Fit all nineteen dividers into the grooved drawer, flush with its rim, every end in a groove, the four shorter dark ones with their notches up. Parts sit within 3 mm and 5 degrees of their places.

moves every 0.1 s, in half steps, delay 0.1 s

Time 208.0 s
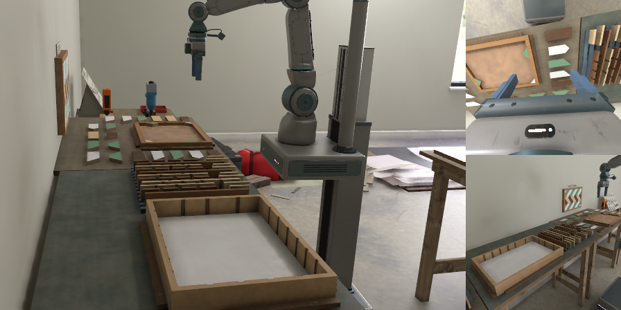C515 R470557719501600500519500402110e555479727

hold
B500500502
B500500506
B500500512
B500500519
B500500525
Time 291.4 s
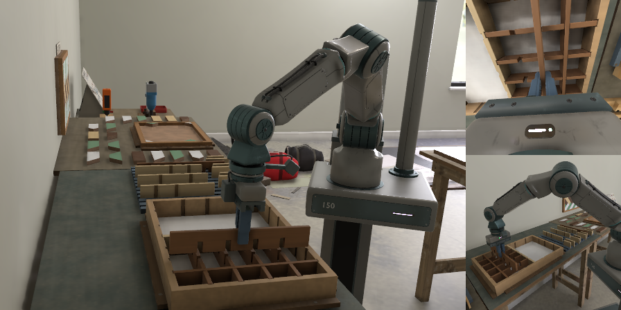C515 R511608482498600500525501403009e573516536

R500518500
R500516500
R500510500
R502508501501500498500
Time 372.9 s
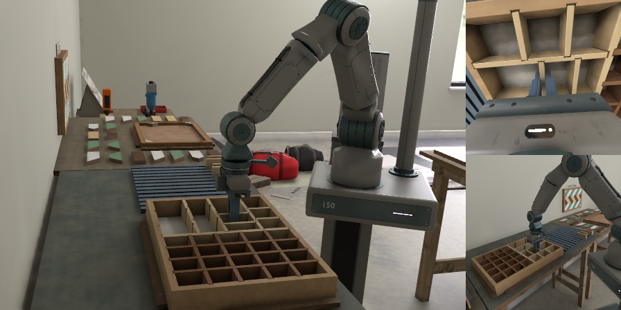C515 R507621535500600500526500403008e565500555

hold
hold
hold
R499488502
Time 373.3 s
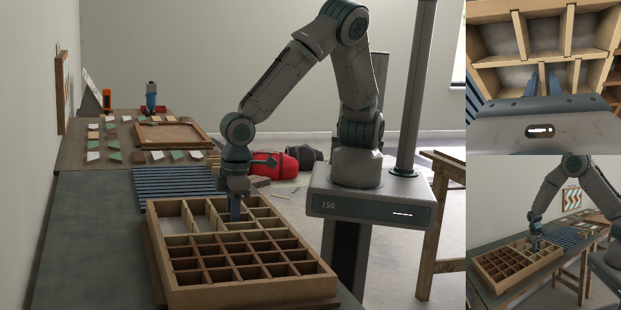C515 R507622535500600500526500403022e565500555

R500470500
R500450512
R498438531
R494442563
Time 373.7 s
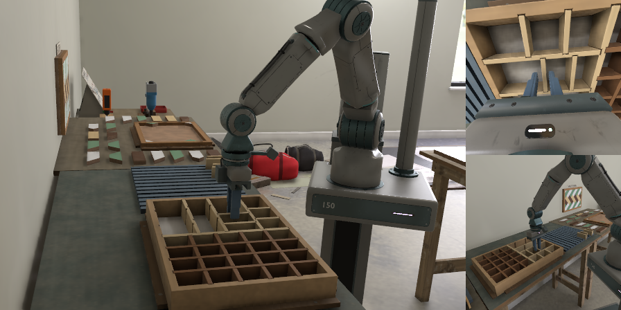C515 R507615537500600500526500403022e567498558

R492458592
R491476610
R491488617
R491496617
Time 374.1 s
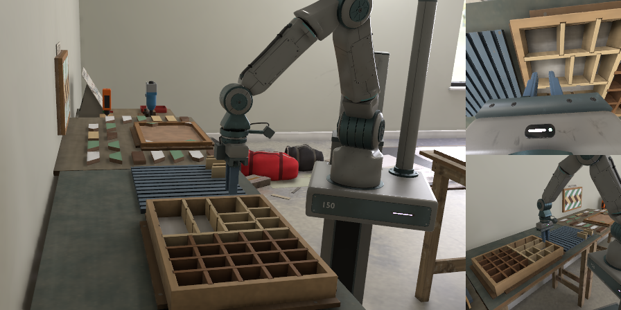C515 R505607555500600500526500403022e569490569

R491500617
R490500619
R492500620
R492500620
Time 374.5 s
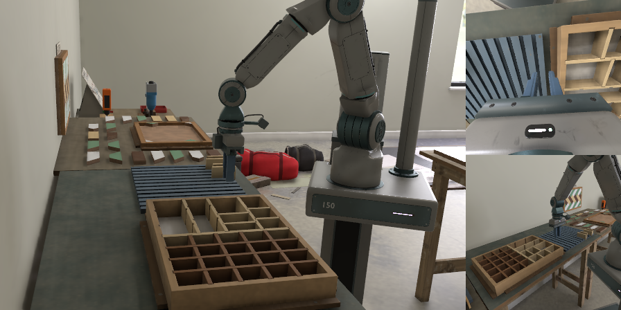C515 R503607579500600500526500403022e567487580

R491500617e482498531
R491500617502502501500
R491500617
R490500619
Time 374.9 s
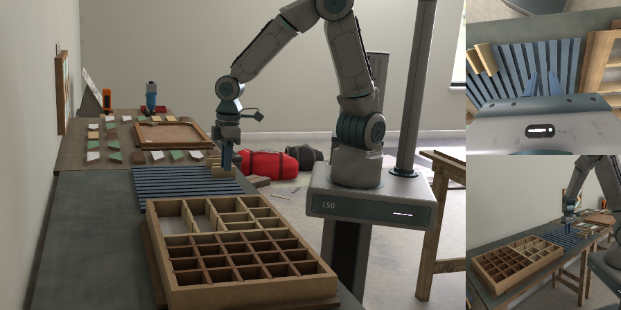C515 R501607603500600500525500403022e563487587

R490500619
R491502617
R491506617
R493512606
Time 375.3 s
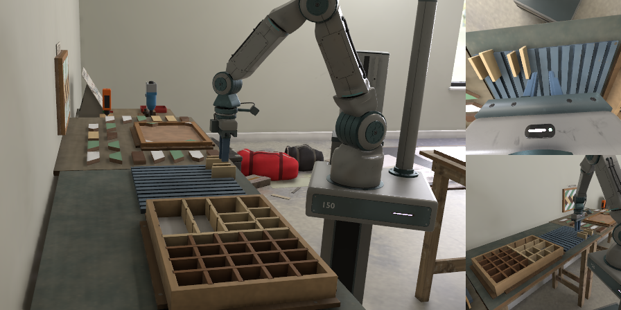C515 R499607627500600500525500403022e556488595

R493518588
R496524560
R498528529
R500522509
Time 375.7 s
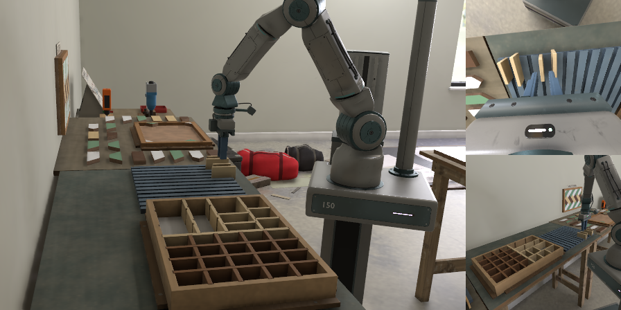C515 R498611643500600500525500403022e548491602

R500510500
hold
hold
hold
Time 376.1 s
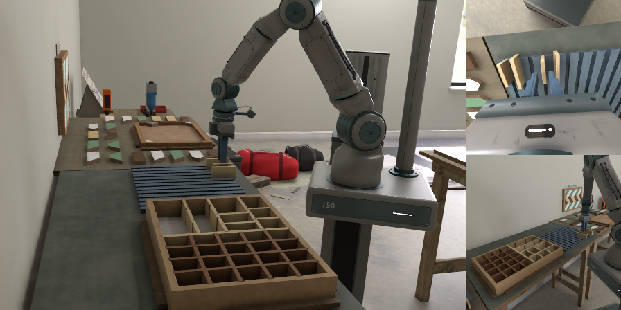C515 R498613643500600500525500403022e545493603

hold
R501512498
R501526498500498500500
R501534498
R500534500
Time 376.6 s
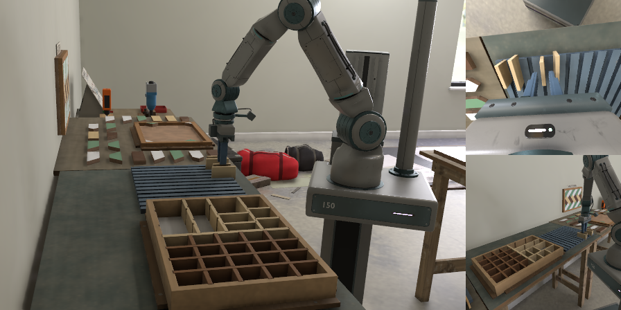C515 R498616643500600500525500403022e544494603

R500528500
R500522500
R500512500
R500506500
